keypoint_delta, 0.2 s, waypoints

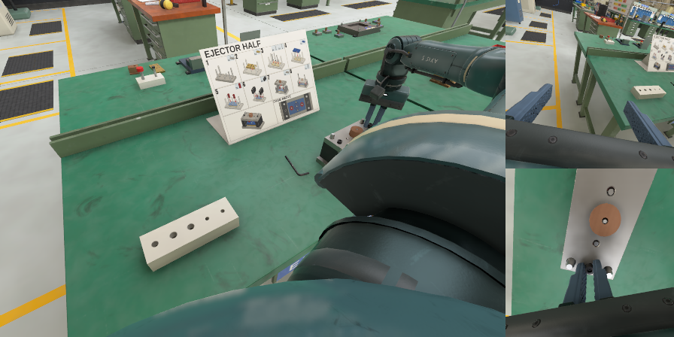R 359 396 587, 0 100 0, -88 0 48, 12. L -450 234 -187, -19 32 93, 98 0 20, 110. Base. Head -46 45. Camera 498, 0 71 71, 100 0 0

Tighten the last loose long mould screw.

R500500500487500493514500508 L500500500 B500500500
